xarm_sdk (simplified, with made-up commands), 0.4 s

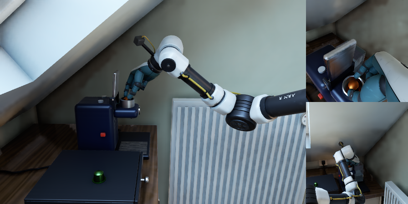R 532 -543 226, 46 19 -87, 38 -93 0, 15, tips 15 26 124, 15 66 126, 7 45 62, -10 43 56, -22 42 51. Camera 475 256 441, -4 -96 -29, -100 4 1
arm.set_servo_cartesian([532.5, -542.5, 226.3, -179.9, -29.9, 22.1])
arm.set_gripper_position(131)
arm.move_thumb(15.0, 25.8, 124.1)
arm.move_index(15.1, 66.4, 125.6)
arm.move_middle(6.5, 44.9, 62.3)
arm.move_ring(-10.0, 43.4, 56.1)
arm.move_little(-21.7, 41.6, 50.9)

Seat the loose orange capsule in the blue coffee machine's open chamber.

arm.set_servo_cartesian([530.2, -539.0, 243.5, -179.8, -29.9, 21.8])
arm.set_gripper_position(292)
arm.move_thumb(15.0, 13.9, 124.1)
arm.move_index(15.1, 80.2, 125.6)
arm.move_middle(6.5, 42.7, 70.7)
arm.move_ring(-10.0, 40.4, 62.0)
arm.move_little(-21.2, 39.6, 54.9)
